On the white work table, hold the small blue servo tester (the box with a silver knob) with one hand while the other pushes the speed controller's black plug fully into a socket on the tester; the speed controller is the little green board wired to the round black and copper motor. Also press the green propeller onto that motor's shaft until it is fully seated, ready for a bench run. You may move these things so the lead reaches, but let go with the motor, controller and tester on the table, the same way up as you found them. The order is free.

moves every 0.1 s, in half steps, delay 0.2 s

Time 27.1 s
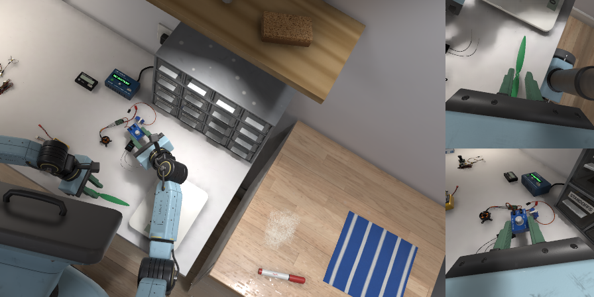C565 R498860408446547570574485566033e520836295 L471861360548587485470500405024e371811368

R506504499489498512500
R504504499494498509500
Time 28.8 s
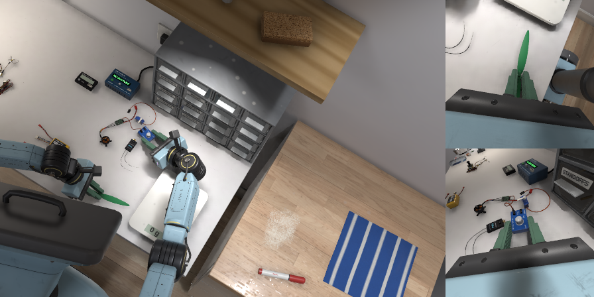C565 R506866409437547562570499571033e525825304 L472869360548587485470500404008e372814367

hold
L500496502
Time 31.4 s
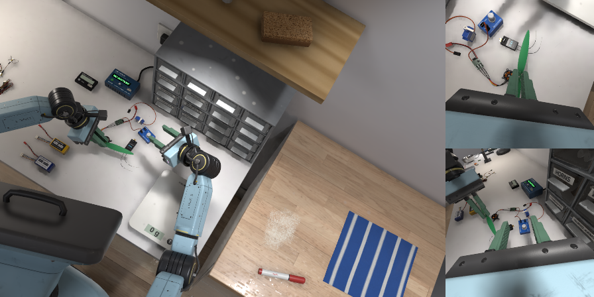C565 R513844403437547562570500572045e531830297 L472860401548586485470500404008e381808374

L504508515
L501508506
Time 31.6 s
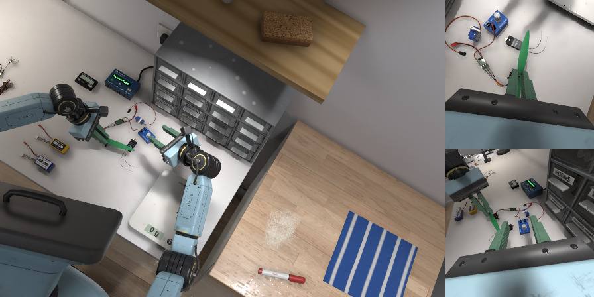C565 R513844403437547562570500572045e531830297 L473861404548586485470500404008e383808374

hold
hold
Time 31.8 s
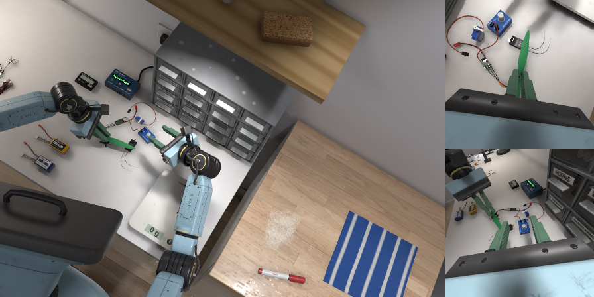C565 R513844403437547562570500572045e531830297 L473862405548586485471500404008e384808374

hold
hold
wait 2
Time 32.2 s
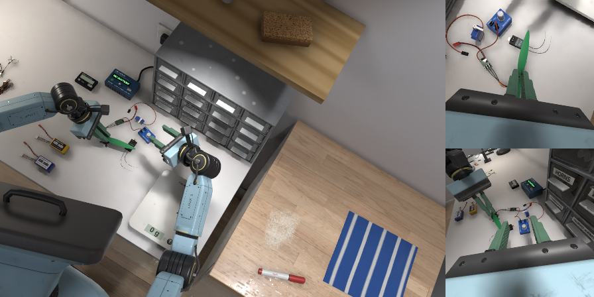C565 R513844403437547562570500572045e531830297 L473862405548586486471500404008e383808374

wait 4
L500502498
hold
L500502500
L500504500
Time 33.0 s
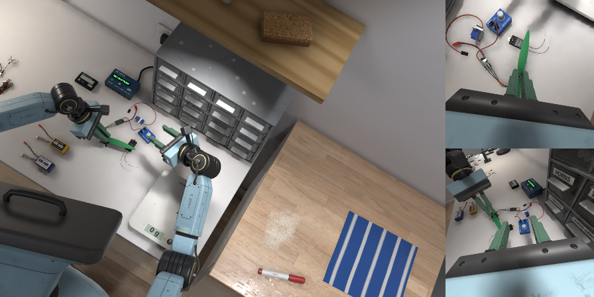C565 R513844403437547562570500572045e531830297 L473862405548586486471500404008e383809374

L500506500500500502500
L500508500
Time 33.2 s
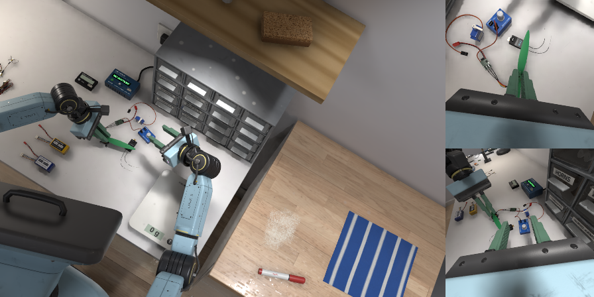C565 R513844403437547562570500572045e531830297 L473863405548586485471500404008e383809374

L502506500
L500506500
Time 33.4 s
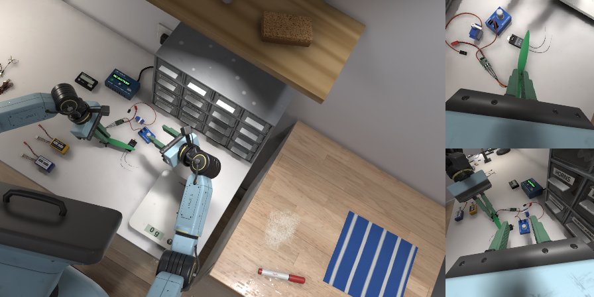C565 R513844403437547562570500572045e531830297 L473863405547587485470500404008e384809374

hold
hold
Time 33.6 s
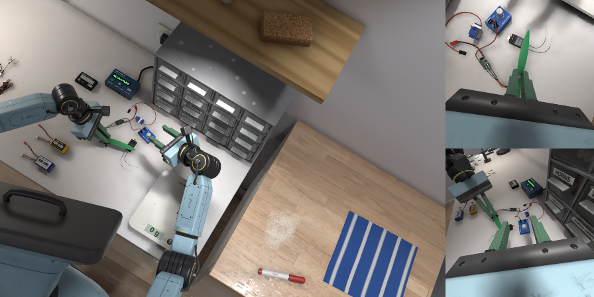C565 R513844403437547562570500572045e531830297 L473864405548587485470500404008e384809374

hold
L500502500
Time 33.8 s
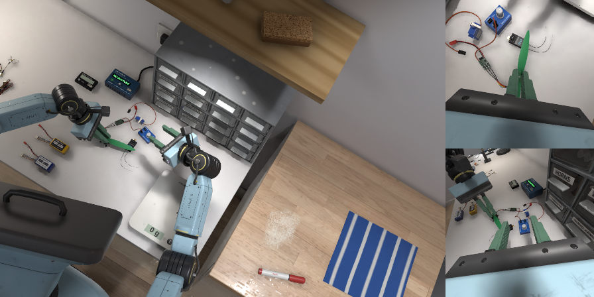C565 R513844403437547562570500572045e531830297 L473864405548587485470500404008e384809374

L500504500
L500508500
L500512500
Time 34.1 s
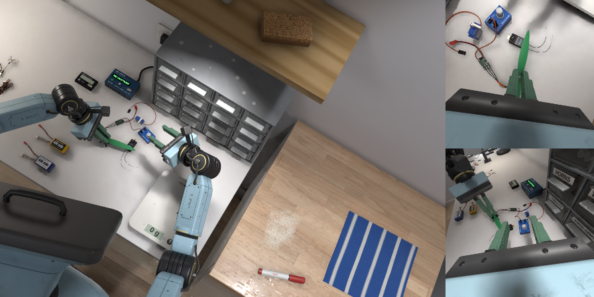C565 R513844403437547562570500572045e531830297 L473864405548587485471500404008e384809374

hold
hold
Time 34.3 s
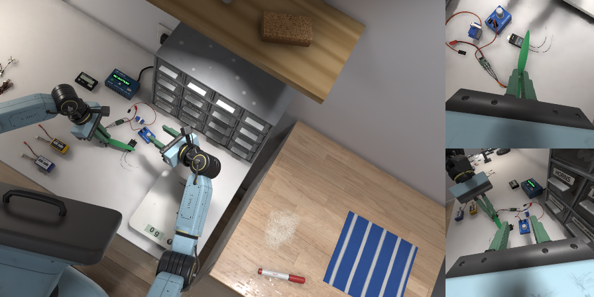C565 R513843403437547562570500572045e531830297 L473864405548586485470500404008e384809374

L500510500
L500508500
L500502500
L500496500
hold
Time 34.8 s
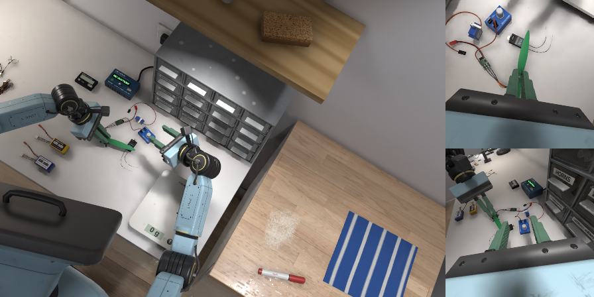C565 R513844403437547562570500572045e531830297 L473864405548586485470500404008e384809374

L500496500
hold
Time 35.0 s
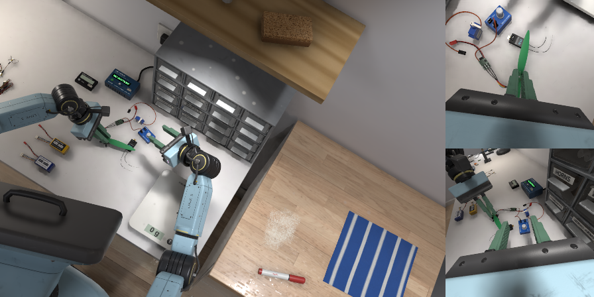C565 R513844403437547562570500572045e531830297 L473864405547587485471500404008e384809374

hold
hold
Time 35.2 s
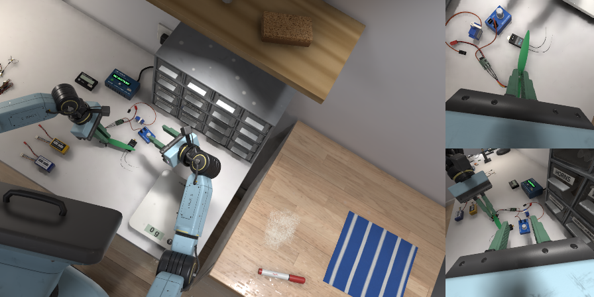C565 R513844403437547562570500572045e531830297 L473863405547587485471500404008e384809374

L500502500
L500504500
L500506500
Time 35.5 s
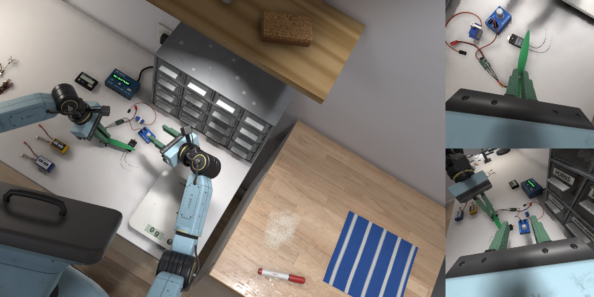C565 R513844403437547562570500572045e531830297 L473863405548587485471500404008e384809374

hold
L500502500500500500516
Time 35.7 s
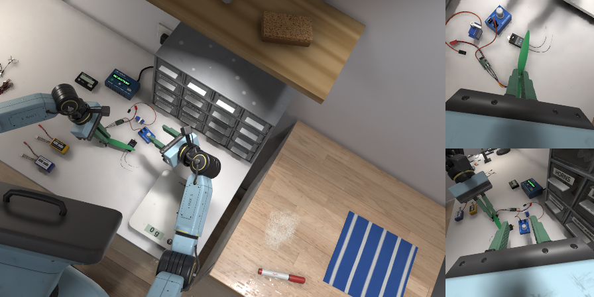C565 R513844403437547562570500572045e531830297 L473864405548587485470500404008e384809374

hold
hold
